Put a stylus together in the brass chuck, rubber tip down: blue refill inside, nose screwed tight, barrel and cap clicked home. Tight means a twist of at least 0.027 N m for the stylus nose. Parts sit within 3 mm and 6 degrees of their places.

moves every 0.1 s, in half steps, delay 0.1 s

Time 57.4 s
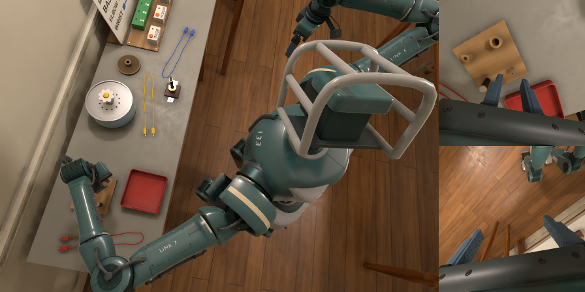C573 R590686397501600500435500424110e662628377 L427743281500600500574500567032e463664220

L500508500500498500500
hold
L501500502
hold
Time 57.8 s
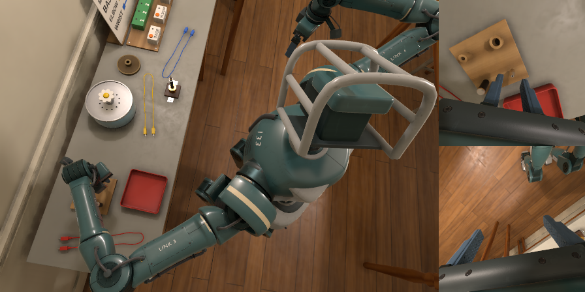C573 R590686397501600500435500424110e662628377 L427744281500600500573500568032e463664221

hold
L500514500
L500530500
L500542500e496516506
L501542502e494526506
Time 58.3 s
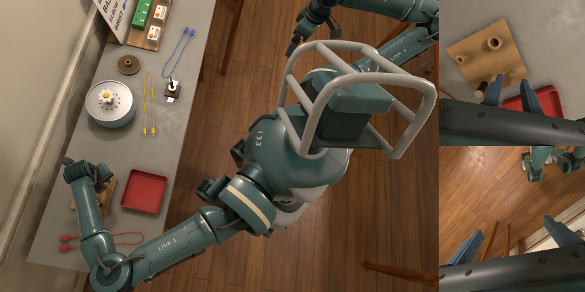C573 R590686397501600500435500424110e662628377 L427748282500600500573500568032e462666222

L501534502e497520503
L500522500e498508505
L500512500501500502500
L500506500
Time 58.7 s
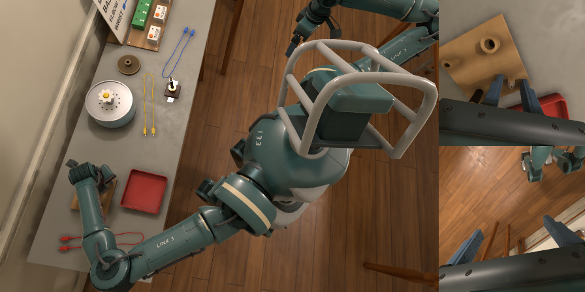C573 R590686397501600500435500424110e662628377 L427754282500600500573500568032e462669223

hold
hold
hold
L500500500500500500468
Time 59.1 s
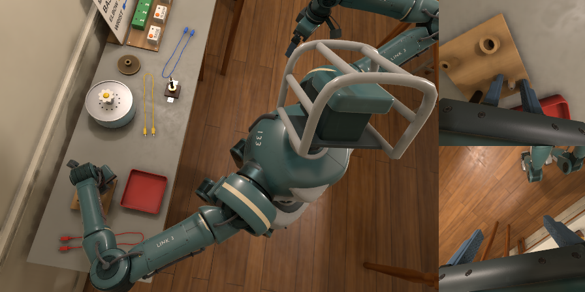C573 R590686397501600500435500424110e662628377 L427755282500600500573500568032e462669223

hold
hold
hold
hold
